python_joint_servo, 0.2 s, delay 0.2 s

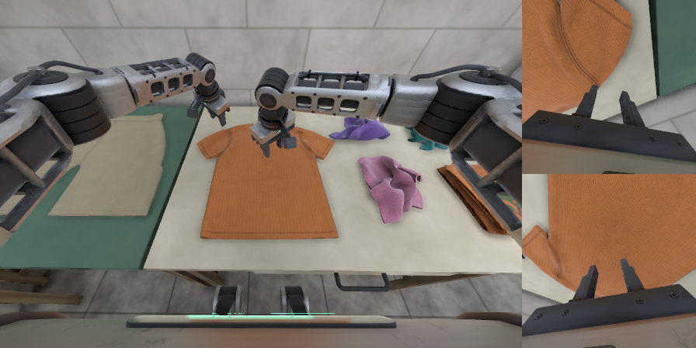R joints 85 16 -94 84 73 -83 33, 506 -37 866, 21 -6 -98, -59 79 -18, 42. L joints 85 15 -98 46 81 -63 -6, 672 159 860, 36 2 -93, 60 76 25, 40. Torso joints 374. Base. Head 0 52. Camera 115 0 1240, 62 0 -79, 0 -100 0
right.servo_j([1.488, 0.273, -1.648, 1.467, 1.279, -1.450, 0.577])
right.gripper.move(0.042)
left.servo_j([1.492, 0.268, -1.713, 0.799, 1.405, -1.096, -0.105])
left.gripper.move(0.040)
torso.move(0.374)
base.move(0.000, 0.000, 0.000)
head.move(0.001, 0.907)

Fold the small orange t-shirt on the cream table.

right.servo_j([1.455, 0.181, -1.625, 1.579, 1.349, -1.529, 1.006])
right.gripper.move(0.039)
left.servo_j([1.478, 0.331, -1.671, 0.816, 1.465, -1.159, 0.036])
left.gripper.move(0.038)
torso.move(0.375)
